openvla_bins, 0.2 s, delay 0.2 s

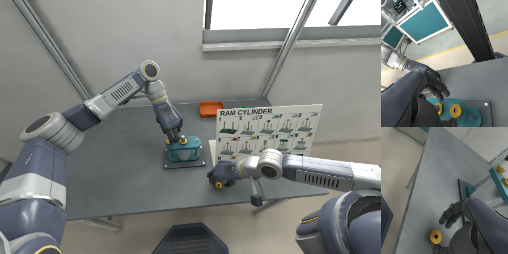R 121 229 594, 0 65 76, -96 -20 17, 36, tips 15 22 124, 23 73 126, 6 73 125, -10 40 64, -22 40 58. L -85 34 571, 0 64 77, -60 -61 51, 40, tips 15 -20 124, 23 -74 126, 6 -74 125, -10 -40 66, -21 -39 60. Base. Head -5 50. Camera 647, 0 -64 -77

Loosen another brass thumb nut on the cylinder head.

144 99 109 128 152 157 199 128 120 128 128 136 128 128 136 128 128 128 128 128 128 128 128 128 128 128 128 128 105 128 128 128 128 128 128 128 128 128 128 128 128 128 128 128 128 128 128 128 128
